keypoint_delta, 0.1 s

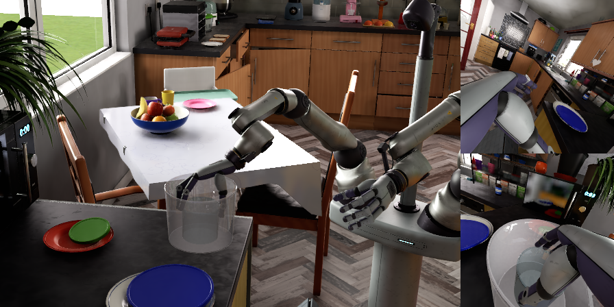R -65 749 1584, -16 92 -36, -99 -17 2, 97, tips 17 -1 137, 28 109 138, 5 116 136, -17 112 134. L 282 663 1429, -91 41 -4, 2 15 99, 106, tips 17 21 131, 29 -123 132, 5 -123 133, -18 -124 130. Camera 846, 1 35 94, 100 -1 0

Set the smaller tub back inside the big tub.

R500503499505501501496499502t500499500i500501500m500501499r500501500 L500500500t500500500i500500500m500500499r500499500
